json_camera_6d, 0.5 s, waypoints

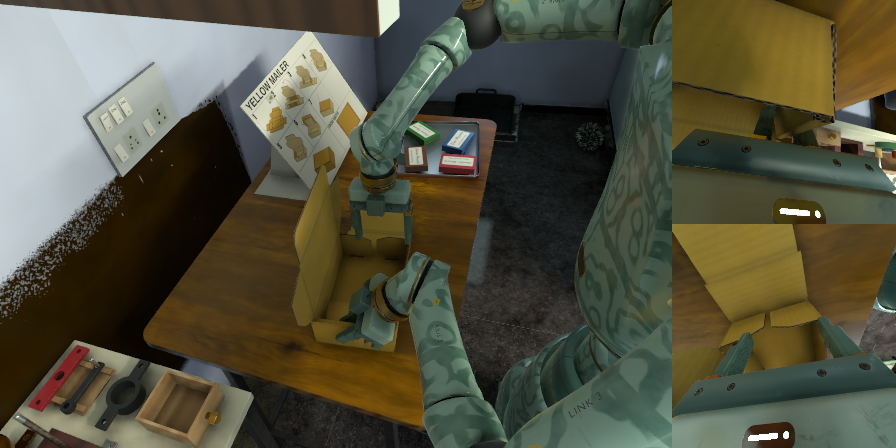R 96 22 899, 13 80 58, 95 8 -31, 91. L 17 190 795, -54 50 68, -20 71 -68, 23. Base. Camera 730, -13 -71 -70
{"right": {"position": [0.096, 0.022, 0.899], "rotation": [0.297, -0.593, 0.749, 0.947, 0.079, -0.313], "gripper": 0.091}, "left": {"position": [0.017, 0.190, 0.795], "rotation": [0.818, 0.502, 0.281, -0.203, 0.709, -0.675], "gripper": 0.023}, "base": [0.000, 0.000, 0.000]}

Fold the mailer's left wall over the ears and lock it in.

{"right": {"position": [0.098, 0.031, 0.910], "rotation": [0.293, -0.597, 0.747, 0.950, 0.092, -0.299], "gripper": 0.091}, "left": {"position": [0.014, 0.194, 0.794], "rotation": [0.822, 0.501, 0.271, -0.201, 0.699, -0.686], "gripper": 0.000}, "base": [0.000, 0.000, 0.001]}
